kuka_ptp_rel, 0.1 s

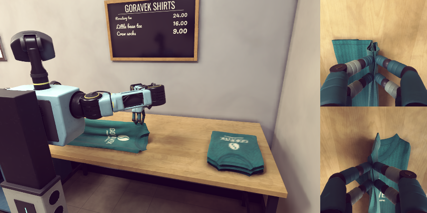R joints 97 60 -103 106 91 -82 -135, 467 -265 146, 0 0 -100, -100 -1 0, 1, tips 18 -11 129, 19 6 128, -19 8 129, -19 -8 129. L joints 44 61 -39 105 -108 103 33, 459 328 145, 1 0 -100, 100 1 1, 0, tips 19 10 129, 19 -7 127, -19 -7 128, -19 9 128. Torso joints 706. Base. Camera -613 -737 668, 90 27 -34, 28 -96 -3

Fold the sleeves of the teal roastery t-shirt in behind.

R: PTP_REL {A1 -0.77, A2 -1.04, A3 -0.07, A4 -1.75, A5 -0.20, A6 0.66, A7 -0.67}
R: GRIP(0.0)
L: PTP_REL {A1 0.40, A2 -1.16, A3 -0.69, A4 -1.88, A5 -0.92, A6 -0.40, A7 -0.83}
L: GRIP(0.0)
